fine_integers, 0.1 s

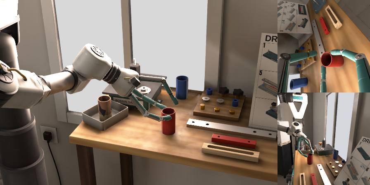R 532 111 83, 66 41 -63, -53 -33 -78, 45, tips 0 -28 199, 26 14 200, -26 14 200. Camera 969 -990 777, -39 79 -47, 91 42 -3
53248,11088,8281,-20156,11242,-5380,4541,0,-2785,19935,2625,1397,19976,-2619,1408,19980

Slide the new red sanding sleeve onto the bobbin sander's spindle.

53338,11092,8062,-20159,11245,-5381,2827,0,-2183,19686,1447,878,19618,-1438,840,19622
